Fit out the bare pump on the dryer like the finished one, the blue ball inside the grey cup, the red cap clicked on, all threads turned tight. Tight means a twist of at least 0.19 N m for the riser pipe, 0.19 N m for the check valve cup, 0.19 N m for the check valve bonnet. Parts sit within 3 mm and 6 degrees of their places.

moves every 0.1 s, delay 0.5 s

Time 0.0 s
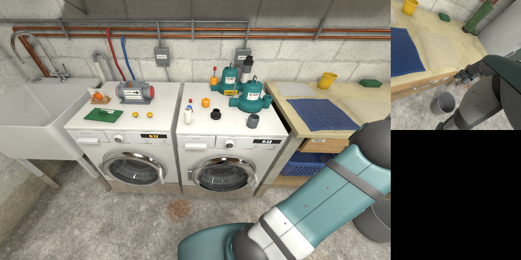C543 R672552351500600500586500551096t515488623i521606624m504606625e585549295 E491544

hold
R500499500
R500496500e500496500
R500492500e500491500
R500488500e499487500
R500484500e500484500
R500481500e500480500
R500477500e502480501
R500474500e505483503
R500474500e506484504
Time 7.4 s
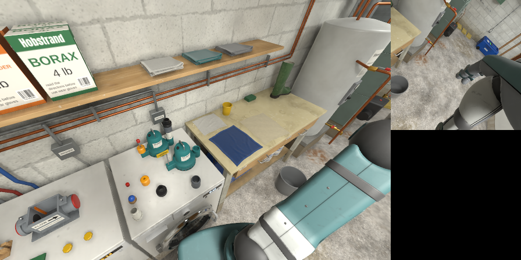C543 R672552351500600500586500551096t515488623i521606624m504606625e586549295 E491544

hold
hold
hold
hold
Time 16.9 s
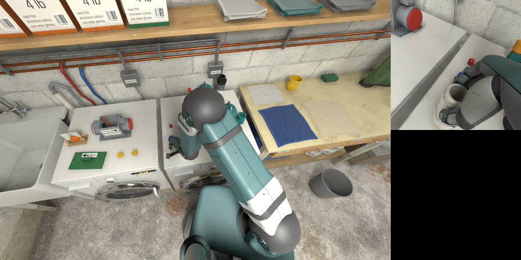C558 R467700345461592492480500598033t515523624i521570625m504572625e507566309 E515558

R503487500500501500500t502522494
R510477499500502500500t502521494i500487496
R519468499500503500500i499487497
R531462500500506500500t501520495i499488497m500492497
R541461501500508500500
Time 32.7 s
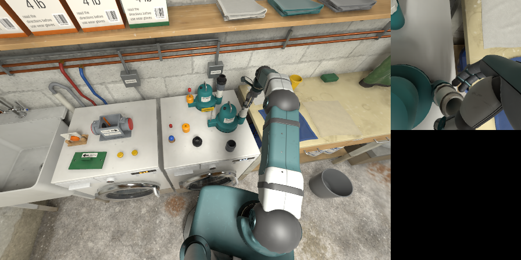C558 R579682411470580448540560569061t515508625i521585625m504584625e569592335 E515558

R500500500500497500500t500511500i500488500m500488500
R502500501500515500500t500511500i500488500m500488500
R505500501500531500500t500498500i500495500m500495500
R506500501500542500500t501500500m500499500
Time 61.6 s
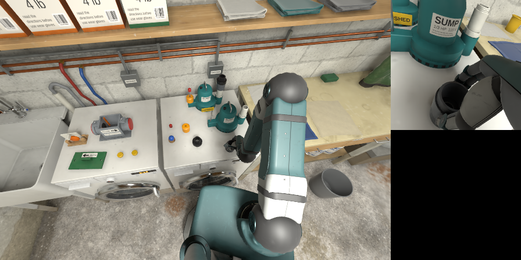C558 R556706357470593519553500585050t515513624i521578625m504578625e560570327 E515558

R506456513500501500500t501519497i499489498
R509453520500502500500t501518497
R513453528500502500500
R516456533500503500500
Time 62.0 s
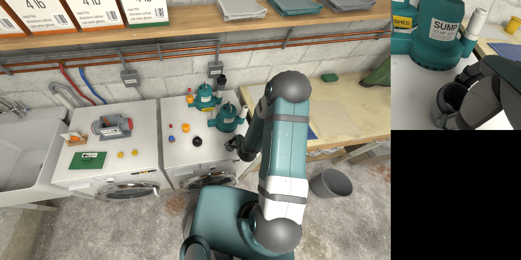C558 R556701357470593519553500585049t515513624i522577625m504578625e560565324 E515558

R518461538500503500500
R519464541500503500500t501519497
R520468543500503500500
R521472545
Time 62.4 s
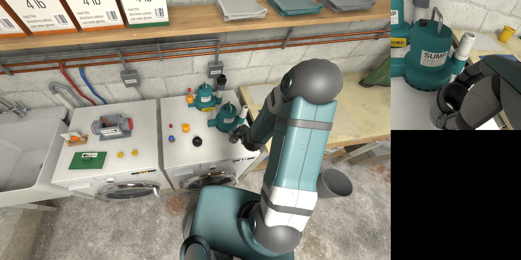C558 R559685364470594519554500584050t515513624i521577625m504578626e560552314 E515558

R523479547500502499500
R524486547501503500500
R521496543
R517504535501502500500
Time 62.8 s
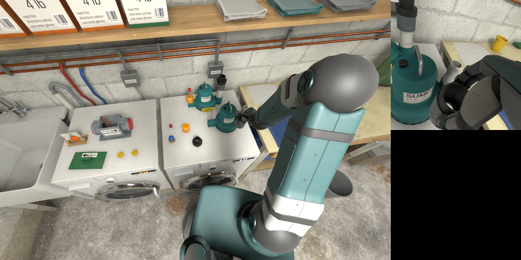C558 R566668380471593520558500582050t515513624i521577625m504578626e560543303 E515558

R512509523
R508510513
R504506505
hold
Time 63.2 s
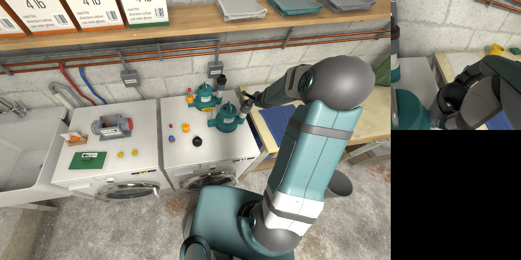C558 R575661400472593521561501579050t515513624i521577625m504578626e563546306 E515558

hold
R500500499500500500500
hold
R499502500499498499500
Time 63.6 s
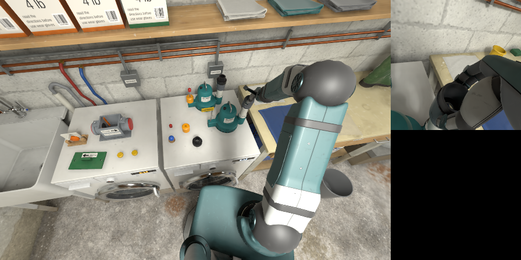C558 R579664409472594522562500579050t515513624i521577625m504578626e565552313 E515558

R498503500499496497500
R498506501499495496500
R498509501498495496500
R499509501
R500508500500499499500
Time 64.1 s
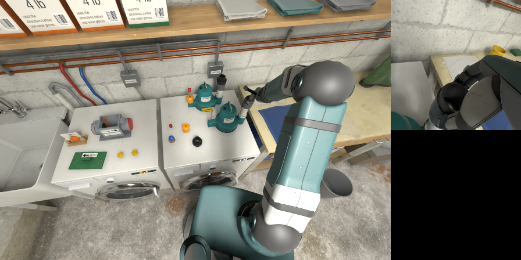C558 R580664409472593522562500579050t515513624i521577625m504578626e566553313 E515558

R500505500
R500503499
hold
R500502500499500500500
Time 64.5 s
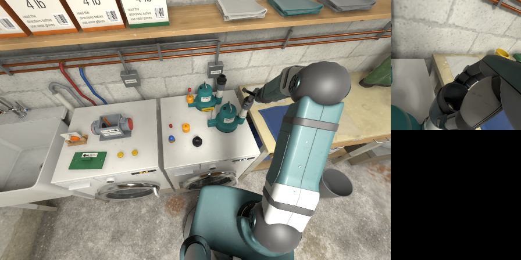C558 R579668409476595518556499583050t515513624i521577625m504578626e566555315 E515558

hold
hold
Rt501514499i499491499m500494499
Rt500505500i500497500m500498500
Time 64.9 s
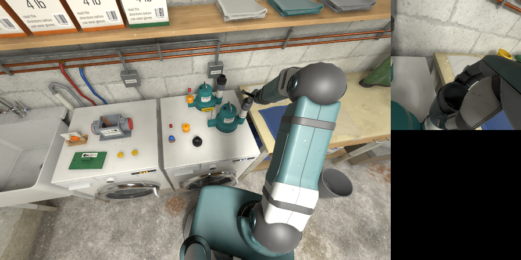C558 R579669409476595518556498583049t515513624i521577625m504579626e566556316 E515558

R500503499500500500500t500499500i500501500m500501500
Rt500497500i500503500m500503500
Rt500495500i500505500m500505500
Rt500492500i500509500m500509500
Rt500495500m500507500
R501499500t500498500i500504500m500504500
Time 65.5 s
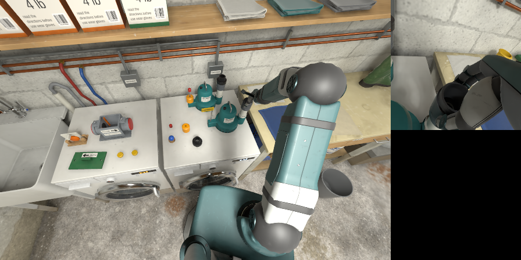C558 R579669409476595518555499583051t515512624i522578625m504579626e566556316 E515558

Rt500496500i500506500m500505500
R500499501496497498500t500492500i500509500m500508500
R499499502492493496500
R499500504485486493500
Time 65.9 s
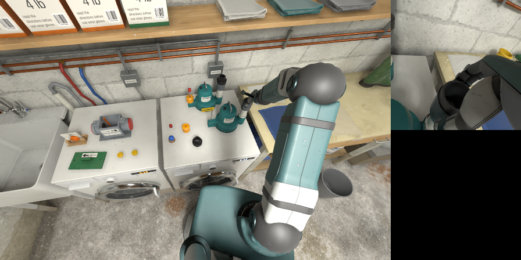C558 R579670409476595517555499583064t515506624i522585625m504586626e566556316 E515558

R499500505479479491500
R498500506473473491500
R497500505471469493500
R497501505472466495500
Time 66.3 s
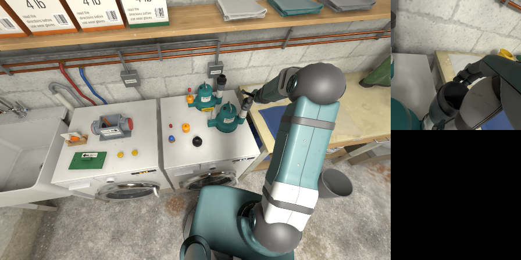C558 R579670409478597511551502586081t515499624i522595626m504595626e566556317 E515558

R497501503474463497500t500501500i499500500
R496501501478458498500t500505501i499497501m500499500
R495501500484455499500t500501500i499500500m500501499
R495501498491454500500t500504500i500497500m500499499
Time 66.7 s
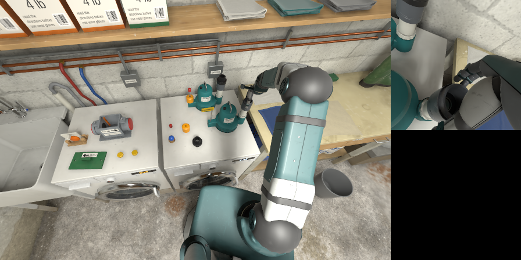C558 R579670410491597476525525594084t515497624i522596625m504596626e566561321 E515558

R496500496496456500500t500506501i500496501m500498500
R497500496499466500500t500498500i501500500m500499501
R498500498500479500500t500503499i500496499m500494500
R500500500500497500500t500507499i500493499m500488500
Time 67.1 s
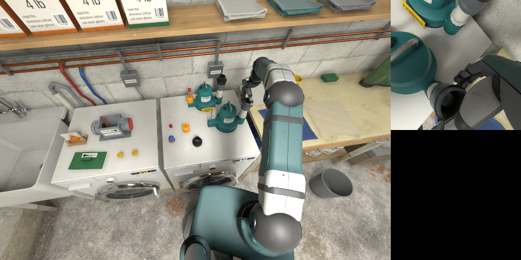C558 R578670410519583447476556579081t515500625i521595626m504596626e565580331 E515558

R502500502500513500500t500509499i500490499
R503500503500527500500t500499500i500500501m500501500
R504500503500537500500t500505501i500498501m500501500
R506500503500546500500t501512500i499494500m500499499
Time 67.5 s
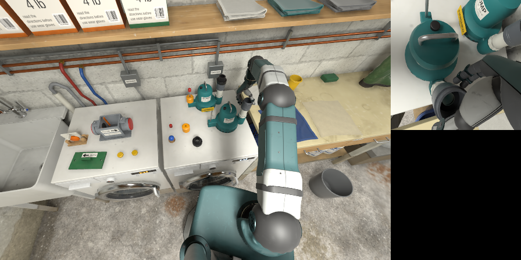C558 R578670409546580461439560552077t515502625i521593626m504594626e563585334 E515558

R507500502500552500500t501516500i499491500m500496500
R507501502500554500500t502515499i499490499m500495499
R507501501500555500500t502515499i500488499m500494499
R507501499500555500500
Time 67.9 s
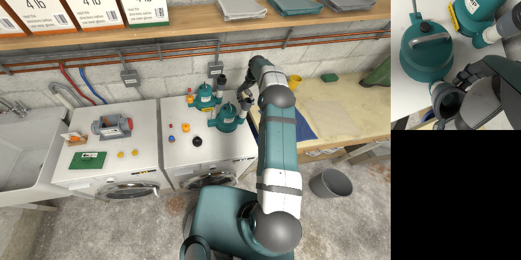C558 R578670410536580452453560564069t515504624i521588626m504588626e563586334 E515558

R507500498500555500500t502516499i499490500m501496500
R506500496500554500500t502517499i499491500
R506500495499555500500
R505501495499555500500
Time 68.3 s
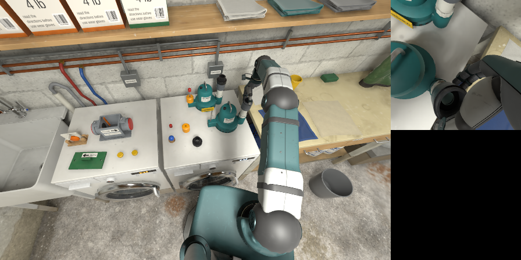C558 R579670410493580440509560579065t515507625i521587626m504587625e567588334 E515558

R503501494499554500500
R502501493499554500500
R501501493499555500500
R500501493500555500500
